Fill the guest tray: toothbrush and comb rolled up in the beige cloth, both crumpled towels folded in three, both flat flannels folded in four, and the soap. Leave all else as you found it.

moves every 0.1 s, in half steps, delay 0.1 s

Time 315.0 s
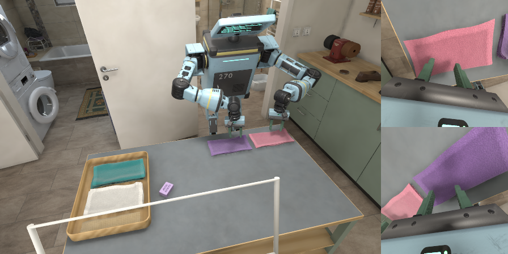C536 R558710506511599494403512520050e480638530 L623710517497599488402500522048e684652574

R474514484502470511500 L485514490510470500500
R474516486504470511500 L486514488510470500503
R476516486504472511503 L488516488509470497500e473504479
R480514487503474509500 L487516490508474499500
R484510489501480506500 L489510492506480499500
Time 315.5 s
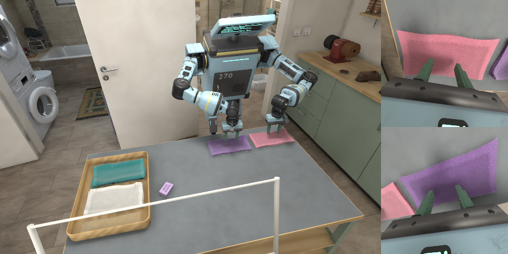C536 R552714502503600499400502493053e481639530 L619714514500600497400500493051e677655568

R489510492501486504500 L493508495504486499500
R495504495 L496504497502492500500
R498502500
hold
hold
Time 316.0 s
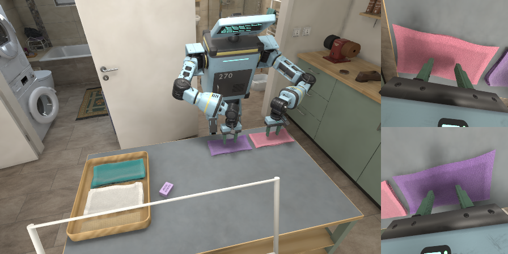C536 R550715500500600500401500484053e482639530 L617715513500600500401500484051e673656566

R500506502 L500506500
R497514506 L500514502500498500500
R497518508500498502500 L499518504
R497516506 L499516504500498500500
R499516506 L499516504
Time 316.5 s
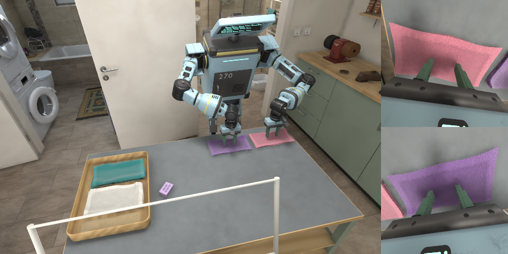C536 R549718501499600500401499483053e481640530 L617718514500600500401500483051e673657567

R499516506 L499516504500498500500
R499510504 L498510502
hold
L500500500
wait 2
R500504500 L500504500
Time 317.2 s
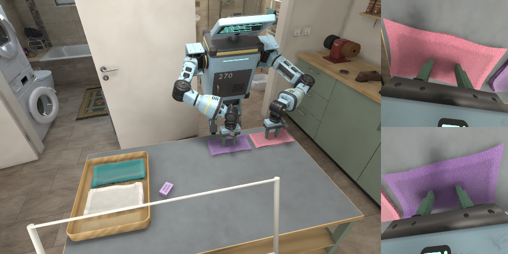C536 R549721502499600499401499483053e482642530 L617721514500600500402500482051e673659567

R500506500 L500508500
R500508500 L500510500
R500508500500498500497 L500510500
R500508500 L500510500
R500510500500500500495 L500510500500500500496
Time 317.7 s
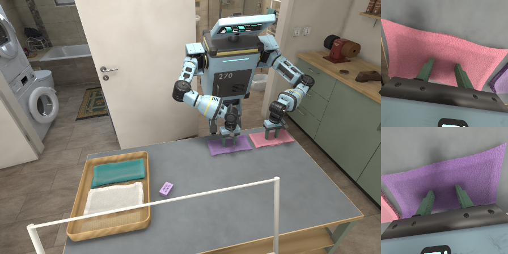C536 R549722502499600499401499483052e482643530 L617722514500600500402500482051e673659567

hold
hold
hold
R498508500502500500495 L500508500500500500495
hold
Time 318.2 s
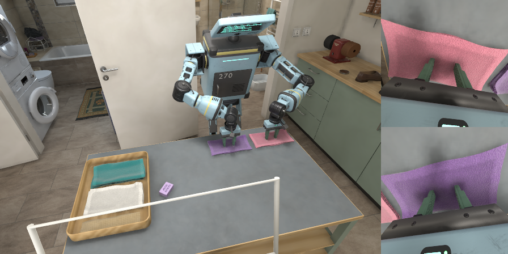C536 R549723502500600499401500483048e482643530 L617723514500600499402500482048e673660567

R498506500500500500495 L502508500502500500495
hold
R498506500500500502495 L502508500500500498495
hold
R498506500502500500495 L502508502500500500495
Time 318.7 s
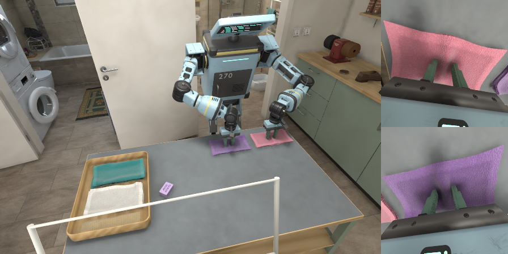C536 R549723502500600499401500483035e482643530 L617723514500600500402500482035e673660567

hold
R498508500500500500495 L502508502502500500495
hold
R498506500500500502495 L500508500502500498495
hold
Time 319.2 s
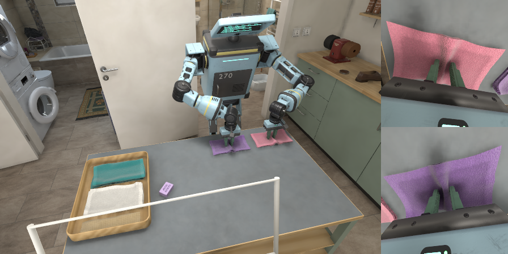C536 R549723502500600499401500483026e482643530 L617723514500600499402500482026e673660567

R498508500500500500495 L500508500500500500495
hold
R498508500502500500491 L502508502500500500491
R498508500502500500491 L502510502502500500491
R500508500500500500495 L500510502502500500495
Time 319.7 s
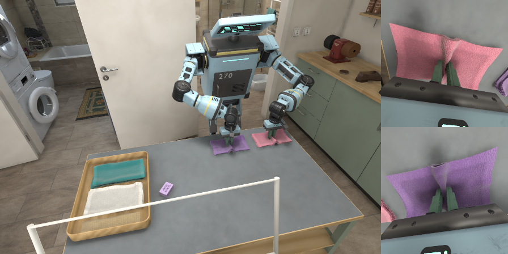C536 R549723502500600499401500483012e482643530 L617723514500600499402500482012e673660567

R498508500500500502495 L500508502500500500495
R498508500500500502495
R498508500500500500495
hold
hold
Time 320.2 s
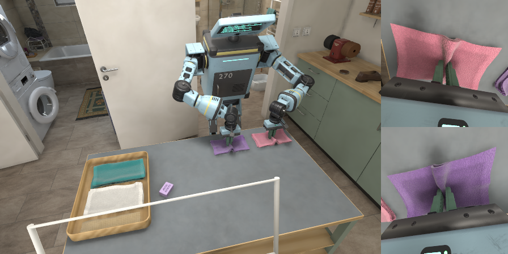C536 R549722502500600499401500483008e482643530 L617722514500600499402500482008e673660567

R498508500
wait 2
R498504500 L500506502502500498500
R498498500502500502500 L500500502
R498490500 L500490500
R498482500 L500480500502500500500
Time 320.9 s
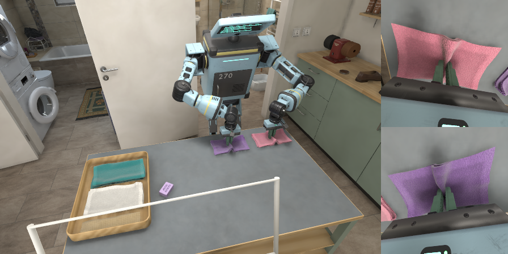C536 R549721503500600500401500483007e482643530 L617722514501600500402500482008e673660567

R498472498502498500500 L500472500502500500500
R500466498 L500464500502500500500
R500460500 L500458498
R500458500 L500456498
R500452498 L500454498
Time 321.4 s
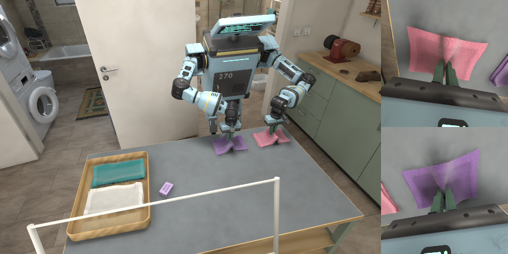C536 R549712502499600500402499482007e480639530 L617712514500600501402501482008e674656566

R503450496 L500450498
R503448496 L501448496
R501446496 L501446496
R501444494 L499446494e500468490
R501446492 L499446492
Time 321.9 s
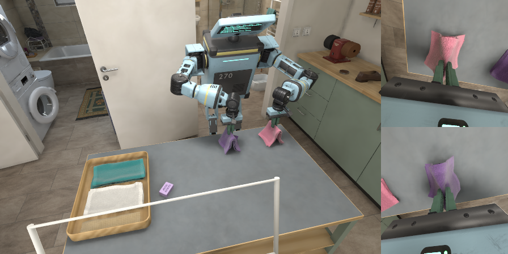C536 R549699501499600500402499482007e479632530 L617699513500600501402500482008e674650565

R505446485 L502446486
R505444479 L503444480
R506444475 L504444476
R504448474 L504450474
R504460478 L503460480
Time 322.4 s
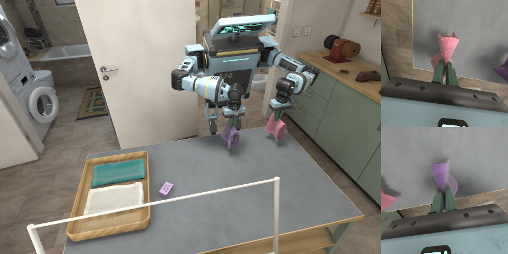C536 R550682496499600501402499482007e481625529 L618683509500600501402500482008e673642561

R505472485 L502472486
R504486490 L503488492
R501496496
L500500500
hold
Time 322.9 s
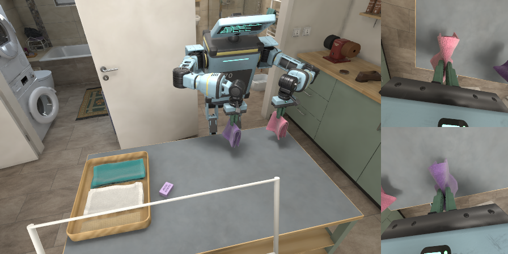C536 R551677493499600501402499482007e483622529 L618678506500600501402500482008e671639560

hold
hold
hold
hold
hold
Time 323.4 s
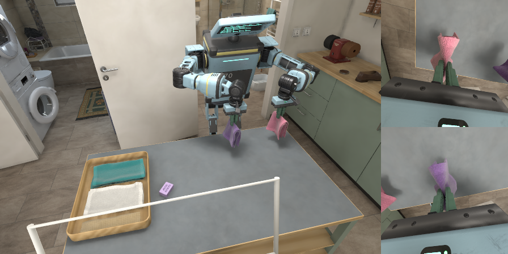C536 R551677493499600501402499482007e483622529 L618677506500600501402500482008e671639560

L500500500
hold
hold
hold
hold
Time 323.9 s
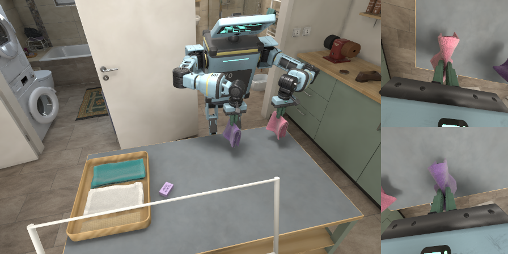C536 R551677493499600501402499482007e483622529 L618677506500600501402500482008e671639560

hold
hold
hold
hold
hold
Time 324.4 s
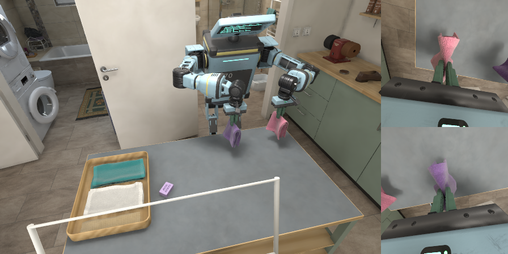C536 R551677493499600501402499482007e483622529 L618677506500600501402500482008e671639560

hold
hold
hold
hold
hold
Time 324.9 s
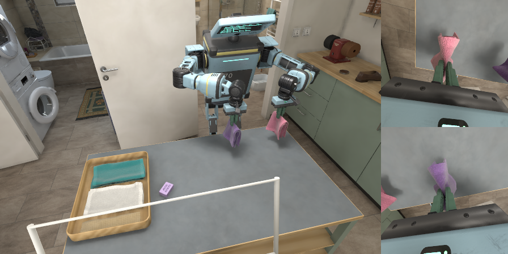C536 R551677493499600501402499482007e483622529 L618677506500600501402500482008e671639560

hold
hold
hold
hold
hold
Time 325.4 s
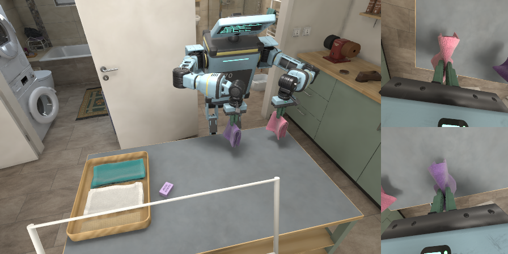C536 R551677493499600501402499482007e483622529 L618677506500600501402500482008e671639560

hold
hold
hold
hold
hold
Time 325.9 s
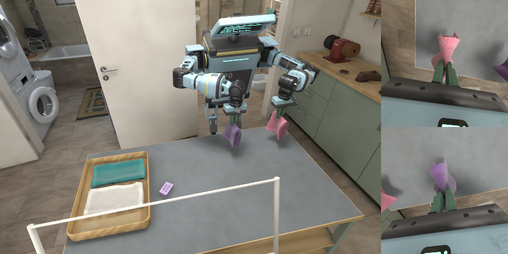C536 R551677493499600501402499482007e483622529 L618678506500600501402500482008e671639560

hold
B500499500
B500497500
B501496500
B501494500
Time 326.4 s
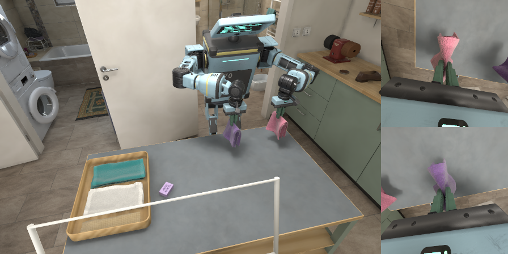C536 R550677493499600501402499482007e483622529 L618678506500600501402500482008e670639560

R500500500 B501492500
B501490500
B501488499
B501487499
B502485500
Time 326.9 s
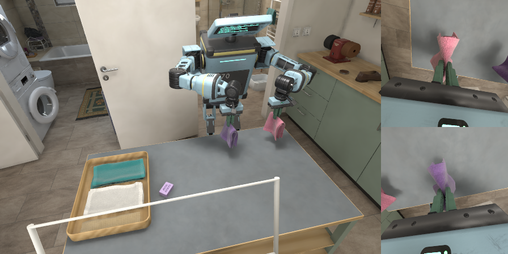C536 R545677492499600501402499482007e478622528 L612678505500600501402500482008e666639558

B502484500
B502482499
B502480499
B502478500
B502477500
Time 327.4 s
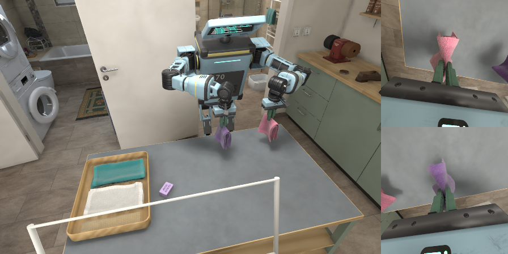C536 R535677489499600501402499482007e469622525 L603678502500600501402500482008e657639556

B503476499
B503474499
B503473499
B503472499
B503471499
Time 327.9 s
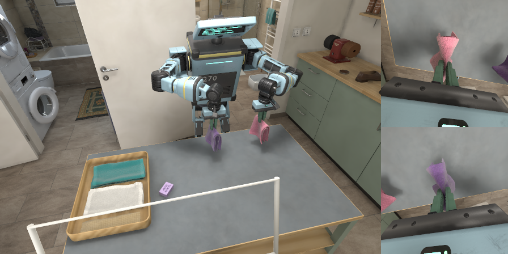C536 R521677486499600501402499483007e455622522 L589678498500600501402500482008e643639552

B503469500
B504467500
B504467499
B504466499
B503465499
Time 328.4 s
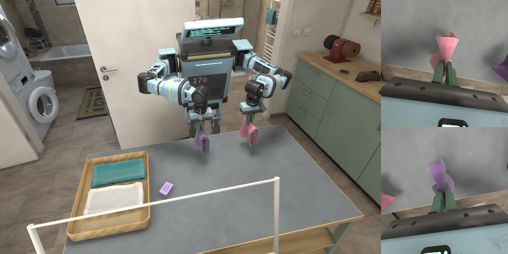C536 R504677481499600501401499483007e438622518 L571678493500600501402500483007e626639547

B503464499
B504463499
B504462499
B504461499
B504461499
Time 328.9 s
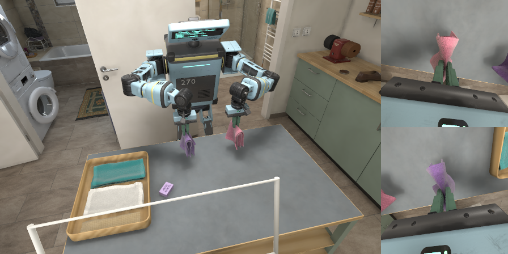C536 R484677476499600501401499483007e419622513 L552678488500600501401500483007e607639542

B505461499
B505460499
B504460499
B504460499
B504459499
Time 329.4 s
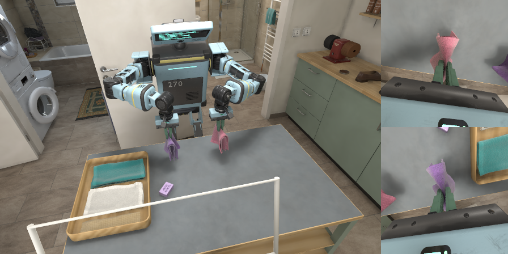C536 R462677471499600501401499484007e397622508 L530678482500600501401500483007e585639536

B504459499
B504459499
B505459499
B505459499
B504460498
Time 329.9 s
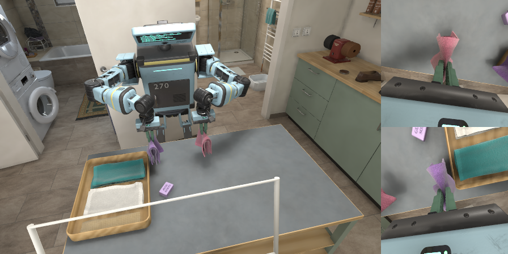C536 R440677465499600501401499484007e375622503 L508677477500600501401500484007e563639530

B504460498
B504460499
B505460500
B505461499
B504462499
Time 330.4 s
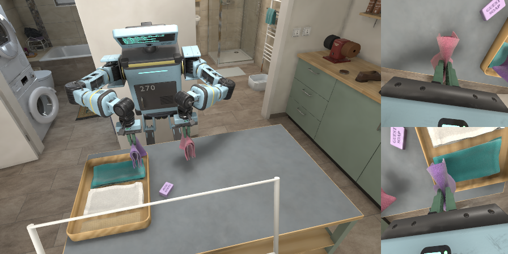C536 R418677460499600501401499484007e353622498 L486677471500600501401500484007e542639524

B504462499
B504463499
B504464499
B503465499
B503466499
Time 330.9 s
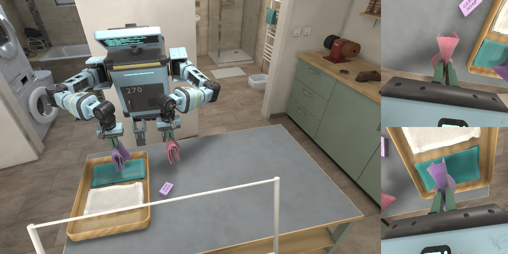C536 R397677455499600501401499485007e333622493 L465678466500600501401500484007e521639519

B504467499
B504468499
B503469499
B503470499
B503472499
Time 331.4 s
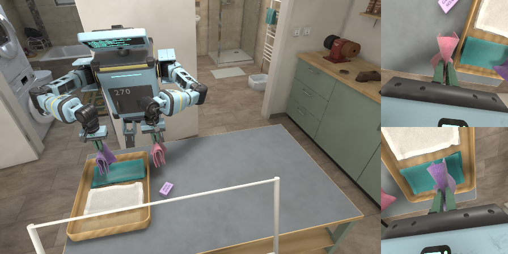C536 R380677451499600501401499485007e315622489 L448678462500600501401500485007e504639514

B503473500
B503474500
B503476499
B502477499
B502478499
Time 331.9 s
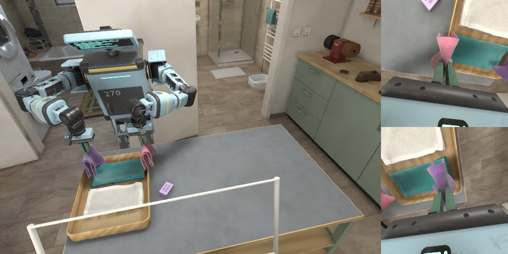C536 R365677448499600501401499485007e300622486 L433678458500600501401500485007e489639510

B502480500
B502482500
B502484500
B502485499
B501487499
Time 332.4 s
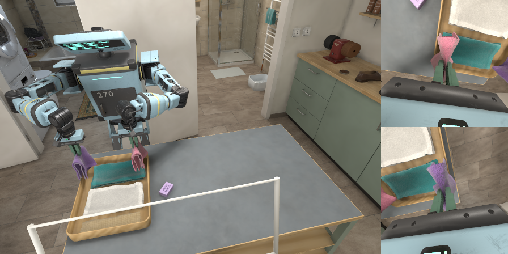C536 R355677446499600501401499485007e290622484 L423678456500600501401500485007e479639508

B501489500
B501491500
B501492500
B501494500
B501495500
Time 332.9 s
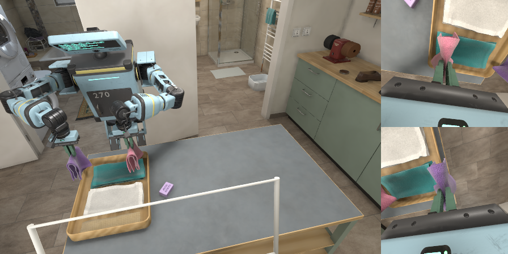C536 R350677445499600501401499486007e284622483 L418678455500600501401500485007e473639506

hold
hold
hold
hold
hold
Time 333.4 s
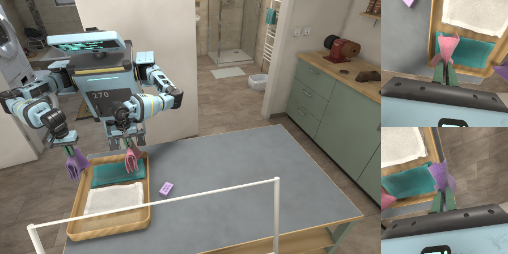C536 R349677444499600501401499486007e283622482 L417678454500600501401500485007e472639506

hold
hold
R500498500 L500498500
R500496500e498504498 L500496500e502504496
R500496500e497508494 Le503510492
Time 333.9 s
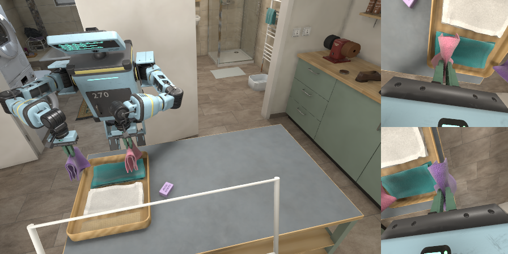C536 R349677444499600501401499486007e283622482 L417677454500600501401500485007e472639506

Re495514491 Le505516491
Re493514491 L500494500e505516489
Re493518489 Le506520487
R500496500e496522487 Le504526484
Re496524487 Le504526484
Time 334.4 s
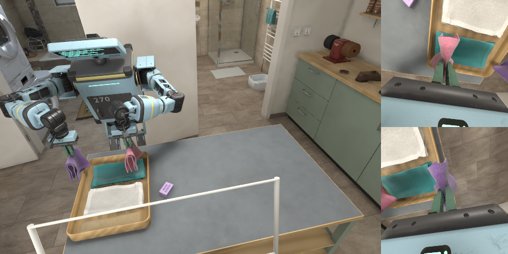C536 R349677444499600501401500486007e281626480 L417677454500600501401500485007e473643503

Re497526490 Le502526484
Re499528490 Le500526484
Re501526492 L500498498e498526484
Re501528492 Le498528486
Re503526492 Le498524488
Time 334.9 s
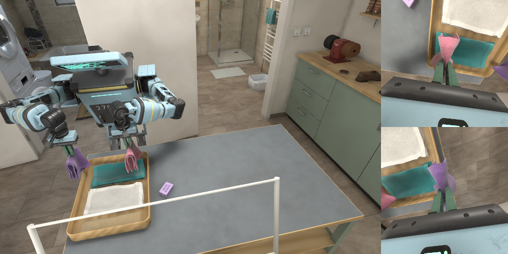C536 R349677444499600501401499486007e281633477 L417677454500600501401500485007e473651499

R500500498e503524494 Le499516490
Re505524495 L500500500e501510492
Re505524495 Le501506494
Re504520497 L500500500e500502496
Re504518497 L500502500e500504496
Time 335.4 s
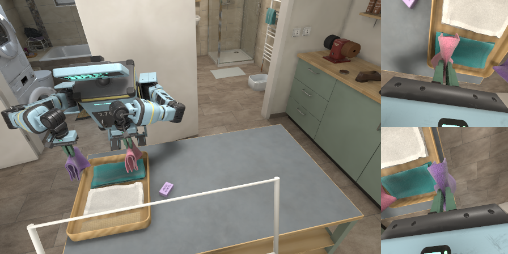C536 R349677444499600501401499485007e282640475 L417677454500600501401500485007e473655496

R502502500e504520497 Le500506496
Re504516499 Le500504498
R500502500e502514498 Le500504498
Re502510498 L500500500e500502498
hold
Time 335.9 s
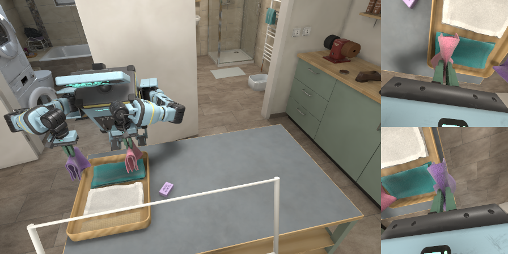C536 R349677444499600501401499485007e283645475 L417677454500600501401500485007e473656495

hold
hold
hold
hold
hold
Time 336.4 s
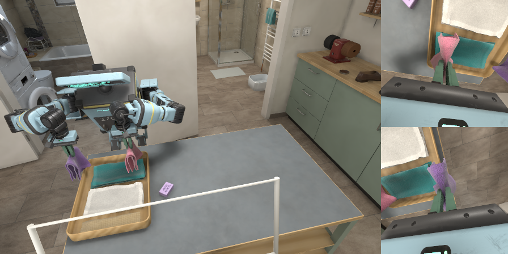C536 R349677444499600501401499485007e283645475 L417677454500600501401500485007e473656495

hold
hold
hold
hold
hold
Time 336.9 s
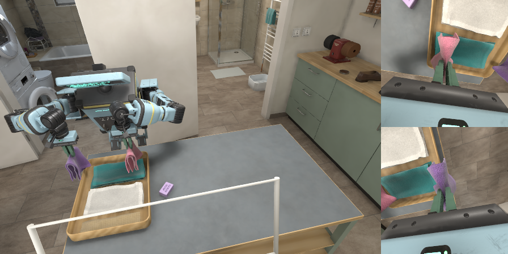C536 R349677444499600501401499485007e283645475 L417677454500600501401500485007e473656495

hold
hold
hold
hold
hold
